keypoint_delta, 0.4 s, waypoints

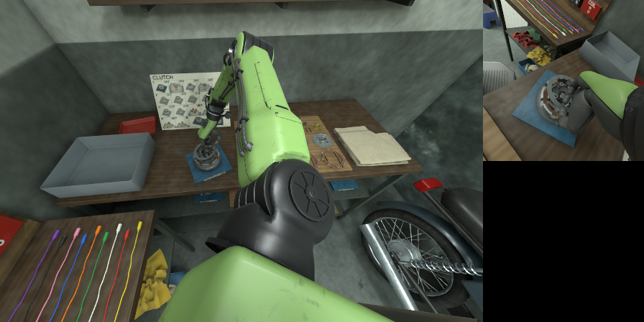R -132 562 527, 23 97 -3, -87 19 -45, 3, tips 18 33 107, 19 58 108, 6 44 65, -10 42 57. Base. Head -66 52. Camera 668, 0 79 61, 100 0 0

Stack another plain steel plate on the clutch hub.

R500506500496500497503498501t500503498i500496498m500500500r500499500 B500500500
